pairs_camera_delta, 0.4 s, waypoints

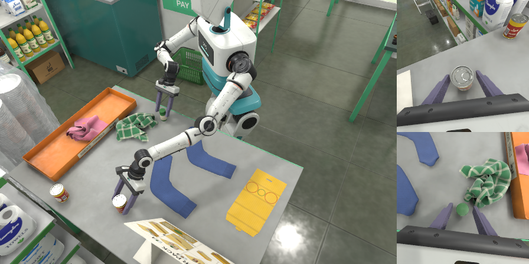R -202 -112 1562, -24 87 43, -82 -42 39, 62. L -343 319 1226, -46 82 34, -64 -57 51, 81. Base. Camera 1172, -4 -65 -76

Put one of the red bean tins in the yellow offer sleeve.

R: position x=+0 y=+7 z=+3 rotation rx=-0.3 ry=-0.1 rz=+0.0 | L: position x=-4 y=+6 z=+2 rotation rx=-0.3 ry=-0.1 rz=+0.1
